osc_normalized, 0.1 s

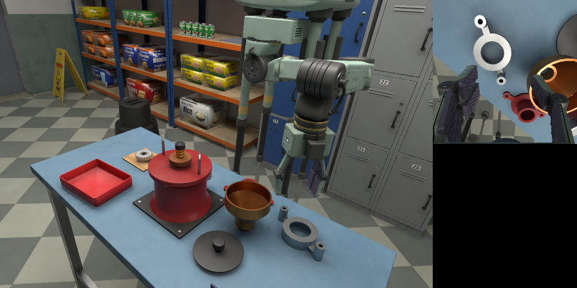R 665 371 145, 0 0 -100, 73 -69 0, 72. Camera 1177 531 512, -70 -54 -47, -63 78 5

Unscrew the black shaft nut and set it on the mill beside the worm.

[0.041, -0.127, 0.068, 0.004, 0.000, -0.149, 0.40]
